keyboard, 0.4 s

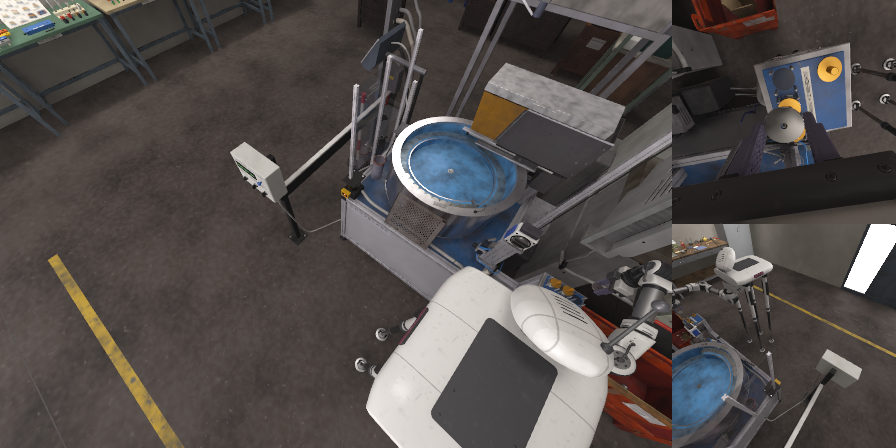R 1110 1054 249, 0 100 -1, -64 0 -77, 44. Base. Camera 1235, -1 88 47, 100 1 0

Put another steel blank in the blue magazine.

> d13 f65 s16 x10
